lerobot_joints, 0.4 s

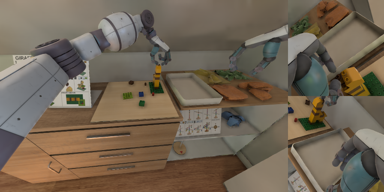R joints 123 62 -59 96 98 -83 -9, 758 -332 1090, 0 0 -100, 71 70 0, 45, tips 21 25 153, 30 90 154, 6 90 154. L joints 132 24 -79 60 110 -79 -42, 913 46 1035, 0 6 -100, -19 98 6, 7, tips 24 -38 134, 26 -78 136, 8 -54 88. Torso joints 285. Base. Camera 262 18 1249, 79 16 -59, 20 -98 0
{"right_j1.pos": 123.2, "right_j2.pos": 61.6, "right_j3.pos": -58.7, "right_j4.pos": 96.0, "right_j5.pos": 98.0, "right_j6.pos": -82.5, "right_j7.pos": -8.9, "right_grip.pos": 38, "right_thumb_x.pos": 20.8, "right_thumb_y.pos": 24.8, "right_thumb_z.pos": 153.0, "right_index_x.pos": 30.1, "right_index_y.pos": 90.3, "right_index_z.pos": 154.5, "right_middle_x.pos": 5.6, "right_middle_y.pos": 90.5, "right_middle_z.pos": 154.1, "left_j1.pos": 132.5, "left_j2.pos": 23.9, "left_j3.pos": -78.8, "left_j4.pos": 59.9, "left_j5.pos": 110.2, "left_j6.pos": -79.3, "left_j7.pos": -41.9, "left_grip.pos": 6, "left_thumb_x.pos": 23.8, "left_thumb_y.pos": -38.1, "left_thumb_z.pos": 133.6, "left_index_x.pos": 26.1, "left_index_y.pos": -78.2, "left_index_z.pos": 135.6, "left_middle_x.pos": 8.5, "left_middle_y.pos": -53.7, "left_middle_z.pos": 88.5, "t1.pos": 285.2, "forward.pos": 0.0, "left.pos": 0.0, "turn_left.pos": 0.0}

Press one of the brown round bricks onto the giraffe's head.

{"right_j1.pos": 123.2, "right_j2.pos": 61.6, "right_j3.pos": -58.7, "right_j4.pos": 96.0, "right_j5.pos": 98.0, "right_j6.pos": -82.5, "right_j7.pos": -8.9, "right_grip.pos": 38, "right_thumb_x.pos": 20.9, "right_thumb_y.pos": 24.9, "right_thumb_z.pos": 153.0, "right_index_x.pos": 30.1, "right_index_y.pos": 91.0, "right_index_z.pos": 154.5, "right_middle_x.pos": 5.6, "right_middle_y.pos": 90.4, "right_middle_z.pos": 154.1, "left_j1.pos": 132.7, "left_j2.pos": 24.0, "left_j3.pos": -78.7, "left_j4.pos": 60.0, "left_j5.pos": 110.2, "left_j6.pos": -79.5, "left_j7.pos": -41.7, "left_grip.pos": 3, "left_thumb_x.pos": 23.8, "left_thumb_y.pos": -40.7, "left_thumb_z.pos": 133.6, "left_index_x.pos": 26.1, "left_index_y.pos": -75.6, "left_index_z.pos": 135.3, "left_middle_x.pos": 8.5, "left_middle_y.pos": -54.1, "left_middle_z.pos": 93.1, "t1.pos": 285.2, "forward.pos": 0.1, "left.pos": 0.0, "turn_left.pos": 0.0}
